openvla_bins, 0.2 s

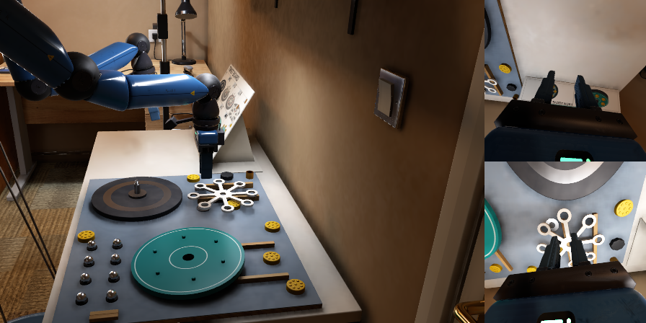R -97 26 1219, -4 92 39, -19 -39 90, 24. L -283 -154 1496, 16 89 42, -18 -39 90, 40. Base. Camera 1388, 4 -92 -39

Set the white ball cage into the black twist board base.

127 141 133 128 128 128 65 128 141 134 128 128 128 109 128 128 128
